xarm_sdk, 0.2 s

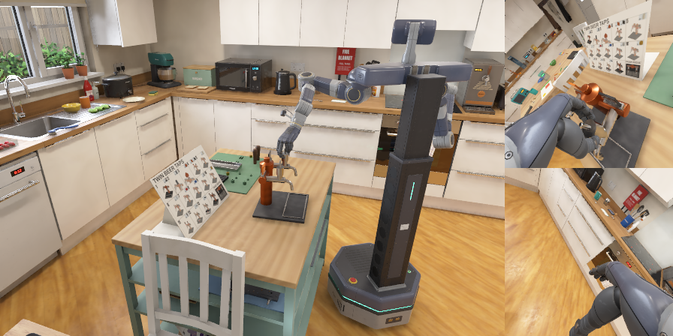R 330 -404 255, 0 0 -100, 100 0 0, 96, tips 15 -12 123, 21 106 124, 4 106 125, -13 107 122, -28 104 102. L 2 598 247, 0 -1 -100, 55 -83 1, 26, tips 15 -24 124, 24 -64 125, 7 -65 125, -10 -43 56, -22 -42 51. Base. Camera -1458 1059 877, 89 -18 -42, -20 -98 0
right.set_servo_cartesian([330.5, -404.0, 255.5, -179.9, 0.0, 90.0])
right.set_gripper_position(850)
right.move_thumb(15.0, -12.0, 123.1)
right.move_index(21.1, 105.6, 124.2)
right.move_middle(4.0, 106.3, 125.3)
right.move_ring(-12.5, 106.7, 121.6)
right.move_little(-28.1, 104.4, 102.2)
left.set_servo_cartesian([2.5, 598.1, 247.0, 179.5, 0.2, 33.7])
left.set_gripper_position(229)
left.move_thumb(15.3, -24.0, 123.9)
left.move_index(24.1, -64.4, 125.3)
left.move_middle(6.7, -65.5, 125.3)
left.move_ring(-10.5, -42.6, 55.8)
left.move_little(-22.0, -42.0, 50.7)
base.move(0.0, 0.0, 0.0)

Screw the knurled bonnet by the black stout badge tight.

right.set_servo_cartesian([330.1, -404.3, 255.5, -179.9, -0.1, 90.0])
left.set_servo_cartesian([3.0, 597.5, 246.6, 179.4, 0.0, 12.1])
left.set_gripper_position(101)
left.move_thumb(15.5, -43.0, 119.1)
left.move_index(21.8, -54.0, 122.4)
left.move_middle(6.1, -54.9, 121.3)
left.move_ring(-10.7, -42.8, 55.5)
left.move_little(-21.7, -41.9, 50.7)
base.move(0.2, -0.2, 0.0)
